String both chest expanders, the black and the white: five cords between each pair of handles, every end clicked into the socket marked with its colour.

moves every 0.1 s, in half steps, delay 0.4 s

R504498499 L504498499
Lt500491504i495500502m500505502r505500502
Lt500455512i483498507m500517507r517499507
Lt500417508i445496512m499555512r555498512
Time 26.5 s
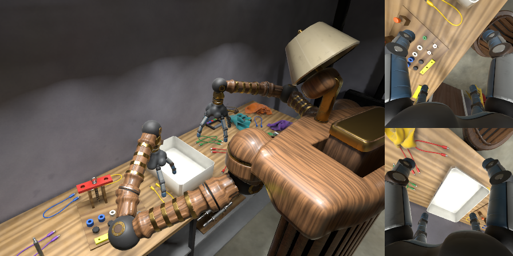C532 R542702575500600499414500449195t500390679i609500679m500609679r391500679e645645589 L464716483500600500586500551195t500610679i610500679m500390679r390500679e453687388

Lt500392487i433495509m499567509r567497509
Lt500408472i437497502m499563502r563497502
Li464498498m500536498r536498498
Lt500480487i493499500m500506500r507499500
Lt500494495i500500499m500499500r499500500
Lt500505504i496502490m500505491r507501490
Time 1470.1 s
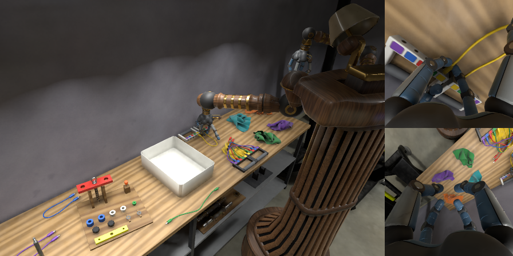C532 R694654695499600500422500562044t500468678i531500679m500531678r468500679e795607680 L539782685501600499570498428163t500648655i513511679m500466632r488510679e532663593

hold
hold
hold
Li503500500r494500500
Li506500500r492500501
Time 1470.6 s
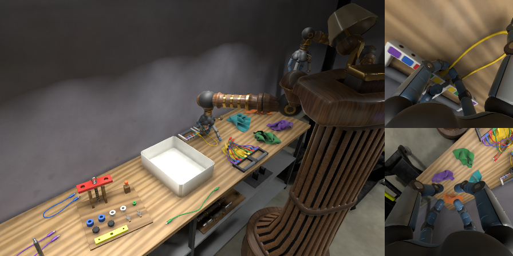C532 R694655695499600500422500562044t500468678i531500679m500531678r468500679e795607680 L541782683500600500570500429163t500648655i512498679m500466632r488497679e530661591

Li508501501r492501501
Lr492501501
Li500500501r493501501
Li495499500r496500500
Li492499499r502499500
Li492499499r505499500
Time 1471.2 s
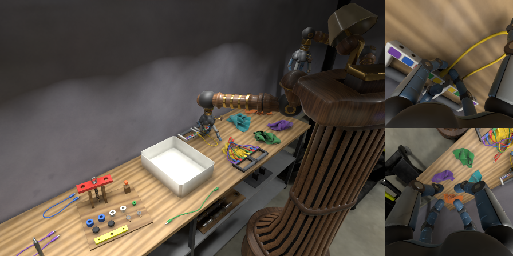C532 R694654695499600500422500562044t500468678i531500679m500531678r468500679e795607680 L541782683500600500570500428163t500648655i517498679m500466632r483497679e531661591

L502498498i492500498r505499500
Li495500498r508499499
Li500500498r509500498
Li508500501r509500498
Li508500501r508500497
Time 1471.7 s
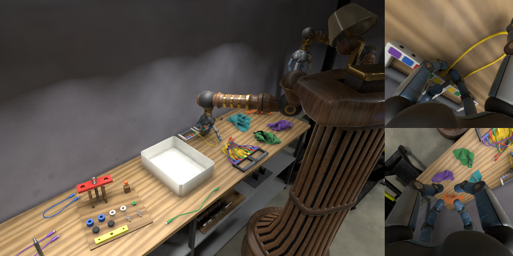C532 R694654695499600500422500562044t500468678i531500679m500531678r468500679e795607680 L541782683500600500570500428163t500648655i513498679m500466632r479497680e530661591

Li508500501r504500497
L505498495r496500500
L511496490i502501500r492500501
L511496490i497501500r491500502
L509498491i495501500r496501501
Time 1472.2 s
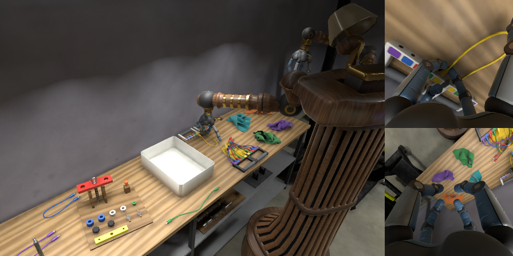C532 R694654695499600500422500562044t500468678i531500679m500531678r468500679e795607680 L541782683500600500570500428163t500648655i516498679m500466632r488497679e530661591

L507498493i497501500r500502500
hold
hold
Li501501499r500501500
Lr500501500
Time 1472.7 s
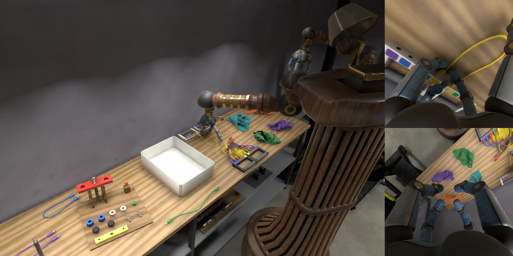C532 R694654695499600500422500562044t500468678i531500679m500531678r468500679e795607679 L543781681500600500570500428163t500648655i518499680m500466632r481497679e530661590

hold
hold
L502486498
L502472498
L505450495e496472501
L511434492e493458495
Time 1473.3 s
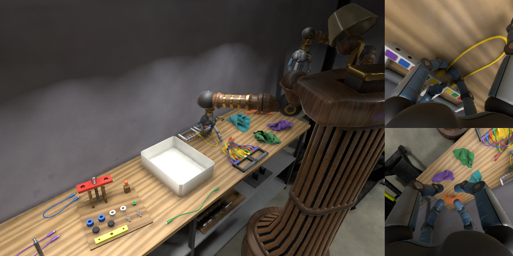C532 R694654695499600500422500562044t500468678i531500679m500531678r468500679e795607680 L543781681500600500570500428163t500648655i517500678m500466632r483500679e530661590

L510424488e490450487
L512426486e493458491
L511442490e495470491
Re496504503 L507464495e500482500
L504484497
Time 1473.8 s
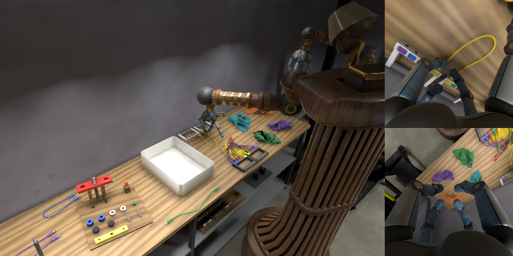C532 R694654695499600500422500562044t500468678i531500679m500531678r468500679e795607680 L545770680500600500570500428163t500648655i517500679m500466632r483500679e528654587

hold
hold
L502498498
hold
hold
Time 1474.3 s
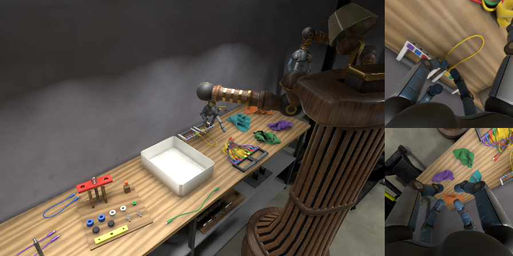C532 R694654695499600500422500562044t500468678i531500679m500531678r468500679e795607679 L546759678500600500570500428163t500648655i517500679m500466632r483500679e526645584

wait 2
L505488495
L509478491
L516460484
L523444478
L530426471e495454479
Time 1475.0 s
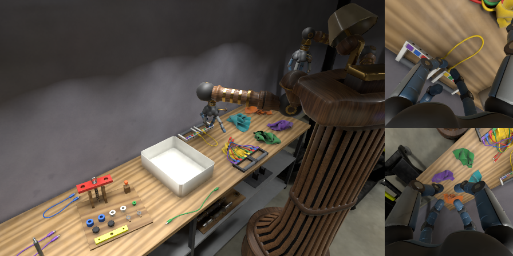C532 R694654695499600500422500562044t500468678i531500679m500531678r468500679e795607680 L546759678500600500570500428163t500648655i517500679m500466632r483500679e526645584

L533414465e496440476
L535408464e498440476
L535412464e501446478
L532422469e504452483
L527438476e502464484
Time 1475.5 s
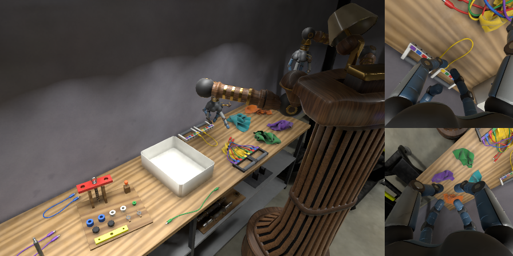C532 R694654695499600500422500562044t500468678i531500679m500531678r468500679e795607680 L551744672500600500570500429163t500648655i517500679m500466632r483500679e525637579

L518456483e503478495
L511474490
L507488495
hold
hold
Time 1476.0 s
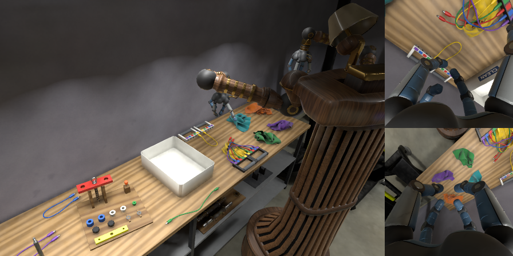C532 R694654695499600500422500562044t500468678i531500679m500531678r468500679e795607680 L559724664500600501570501428163t500648655i517500679m500466632r483500679e525622571

hold
L502498498 B500500501
B497501508
B491502521
B484504536
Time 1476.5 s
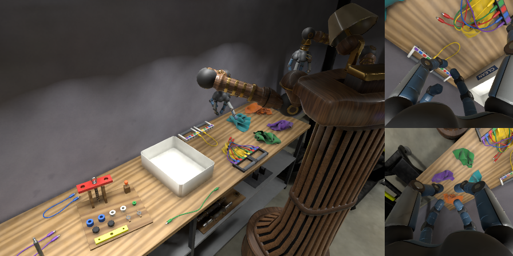C532 R694655695499600500422500562044t500468678i531500679m500531678r468500679e795607680 L560722664500600500570500429163t500648655i517500679m500466632r483500679e525620570

B479506549
B475507559
B472507566
B470507569
B470506569
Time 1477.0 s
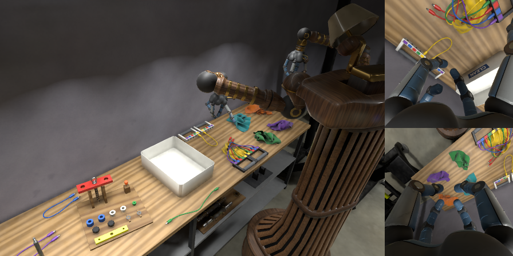C532 R679655688499600499416499554044t500468678i531500679m500531678r468500679e781607683 L549721643500600499577500436163t500648655i517500679m500466632r483500679e524619545

B472506566
B476506559
B480505549
B485504537
B491502523
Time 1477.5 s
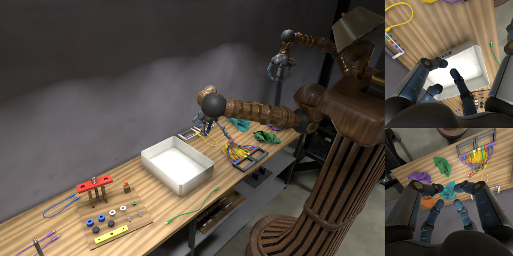C532 R648654664500600500405500532044t500468678i531500679m500531678r468500679e752607684 L532722590500600500590500456163t500648655i517500679m500466632r483500679e529620496

hold
hold
hold
hold
hold
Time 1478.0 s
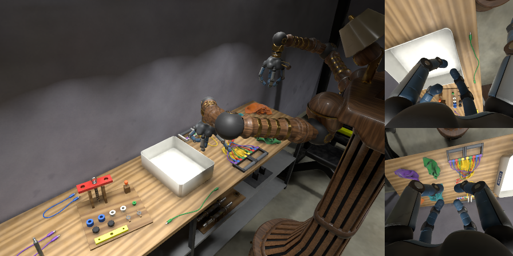C532 R632654647500600500402500518044t500468678i531500679m500531678r468500679e730607681 L528722557500600500595500469163t500648655i517500679m500466632r483500679e541620459

hold
hold
hold
hold
L497502490500496500500
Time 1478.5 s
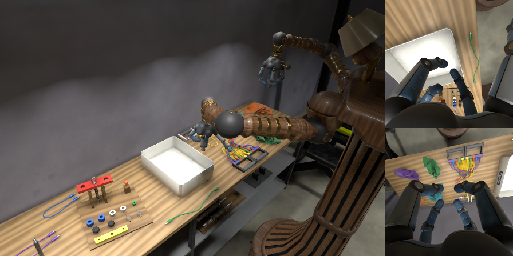C532 R633654648500600500402500519044t500468678i531500679m500531678r468500679e729607681 L529722558500600500595500469163t500648655i517500679m500466632r483500679e541620459

L490508473500490500500
L478516449500484500500
L465524428500476500500e515512451
L455530412500468500500e520510444
L449534400500466502500e525518436
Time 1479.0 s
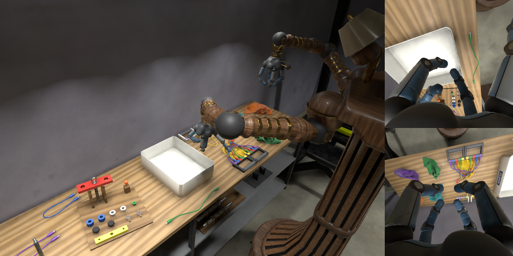C532 R633655648500600499402500519044t500468678i531500679m500531678r468500679e729607681 L528722556500600500596500471163t500648655i517500679m500466632r483500679e541620458

L448536396500464502500e525522440
L448536396500462500500e526522444
L448538396500464500500e525524450
L447538399498464502500e522524458
L449540398498464502500e522526460
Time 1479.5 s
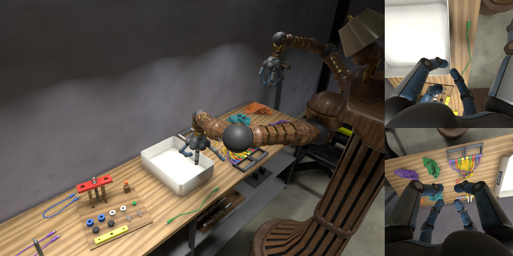C532 R633654648499600500402500519044t500468678i531500679m500531678r468500679e729607681 L514732531500600500600500502163t500648655i517500679m500466632r483500679e548624439

L451546400500464502500e519530467
L451554404500466502500
L452560408498466502500
L455568412498466502500e506552487
L458572419498468502500e503550492
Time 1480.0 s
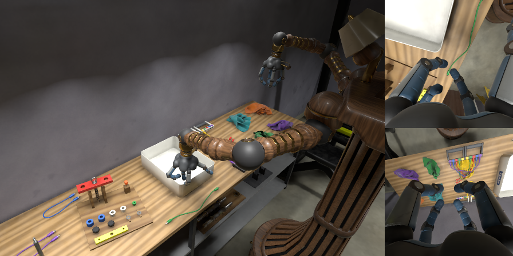C532 R633654648499600500402500519044t500468678i531500679m500531678r468500679e730607681 L500742505501600500594499533163t500648655i517500679m500466632r483500679e555629428

L465568428498472502500e500548500
L471556440498476502500e502546500
L479538457500484502500e500532502
L490524475500490502500
L497506490
